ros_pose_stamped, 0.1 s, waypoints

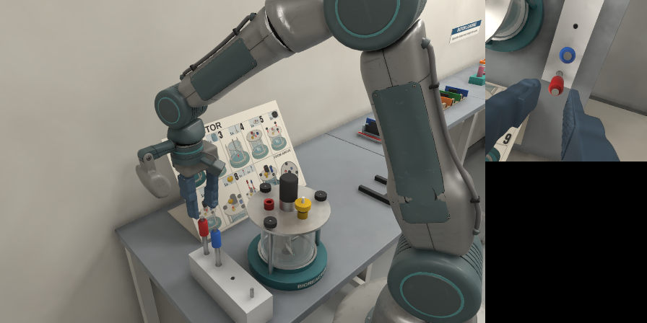R 476 152 204, 0 0 -100, 0 100 0, 32. Base. Camera -100 491 698, 67 -56 -49, -66 -75 -4
pose: {position: {x: 0.4759, y: 0.1524, z: 0.2044}, orientation: {x: 0.000, y: 1.000, z: 0.001, w: 0.001}}
gripper: {position: 0.0317}
base: {forward: 0.0000, left: 0.0000, turn_left: 0.000}

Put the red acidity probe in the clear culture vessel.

pose: {position: {x: 0.4766, y: 0.1512, z: 0.1630}, orientation: {x: 0.000, y: 1.000, z: 0.001, w: 0.001}}
base: {forward: 0.0004, left: 0.0008, turn_left: 0.000}
